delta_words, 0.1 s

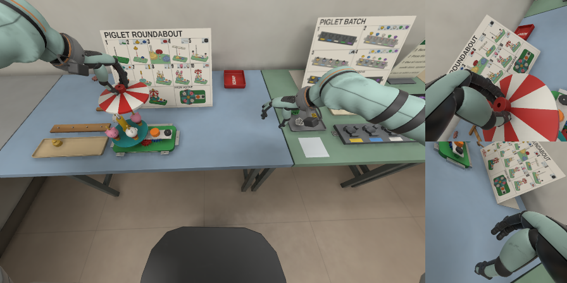R 203 394 339, 0 100 0, -70 0 71, 51, tips 13 8 105, 20 71 105, 5 71 106. L -258 270 352, 0 100 1, -29 1 -96, 18, tips 13 -23 104, 20 -54 105, 5 -54 105. Base. Head 1 46. Camera 516, 0 84 54, 100 0 0

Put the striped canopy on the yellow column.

R right 0 close 1t499500500i500500500m500500500 L left 41 down 7 near 10 tipnear 1 ccw 2 close 15t501487496i499507498m500505498 B500500500
